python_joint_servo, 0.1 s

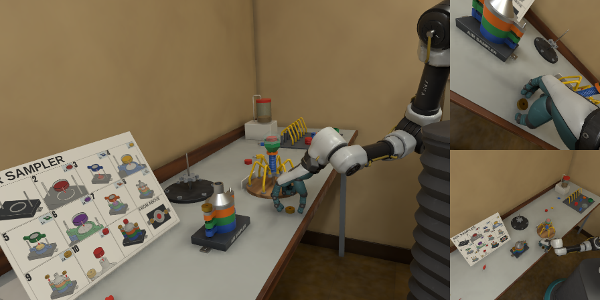R joints -21 22 116 -12 -74 63, 313 -389 18, 0 0 -100, 65 -76 0, 44, tips 15 18 125, 24 77 126, 7 76 126, -10 40 66, -22 39 59. Torso joints 401. Base. Camera 796 371 461, -35 -90 -28, -92 38 -7
arm.servo_j([-0.367, 0.377, 2.019, -0.218, -1.294, 1.097])
arm.gripper.move(0.044)
arm.move_thumb(0.015, 0.018, 0.125)
arm.move_index(0.024, 0.077, 0.126)
arm.move_middle(0.007, 0.076, 0.126)
arm.move_ring(-0.010, 0.040, 0.066)
arm.move_little(-0.022, 0.039, 0.059)
torso.move(0.401)
base.move(0.000, 0.000, 0.000)

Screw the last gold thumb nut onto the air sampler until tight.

arm.servo_j([-0.366, 0.375, 2.011, -0.219, -1.287, 1.098])
arm.move_thumb(0.015, 0.017, 0.125)
arm.move_index(0.024, 0.076, 0.126)
arm.move_ring(-0.010, 0.041, 0.065)
arm.move_little(-0.021, 0.039, 0.059)
